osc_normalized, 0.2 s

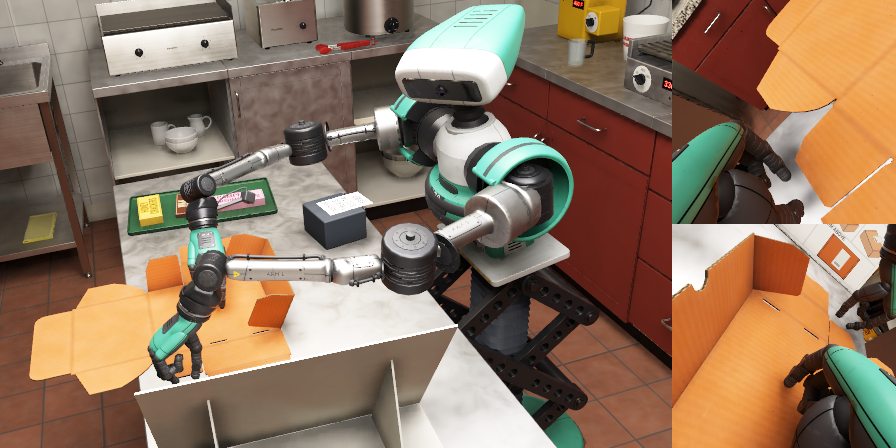R 621 -27 17, 1 1 -100, 12 99 1, 44, tips 14 6 124, 14 88 125, 6 44 73, -10 41 65, -21 39 58. L 732 220 18, -13 8 -99, -98 14 14, 10, tips 15 -29 125, 15 -65 126, 6 -43 74, -10 -40 66, -21 -39 59. Base. Camera 749 1283 842, -25 -85 -47, -95 32 -6

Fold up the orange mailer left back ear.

[0.000, 0.000, 0.000, 0.000, 0.000, 0.000, 0.01, 0.000, 0.000, 0.000, 0.000, 0.000, 0.000, 0.000, 0.000, 0.000, 0.000, 0.000, 0.000, 0.000, 0.000, 0.000, 0.000, -0.031, -0.003, 0.000, 0.000, 0.000, 0.79, 0.000, 0.000, 0.000, 0.000, 0.000, 0.000, 0.000, 0.000, 0.000, 0.000, 0.000, 0.000, 0.000, 0.000, 0.000, 0.000, 0.000, 0.000]
